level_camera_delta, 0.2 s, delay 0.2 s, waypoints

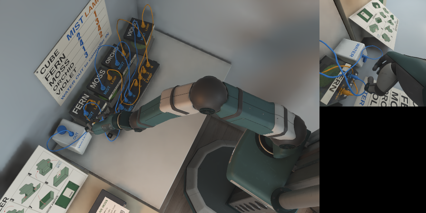R -250 1146 400, -54 55 64, -77 -1 -64, 12, tips 17 28 107, 17 66 108, 7 43 74. Base. Camera 1361, 1 93 37, 100 -2 0

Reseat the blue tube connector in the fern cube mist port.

R467539521500502499500t500500500i500500500m500500500 B500500500
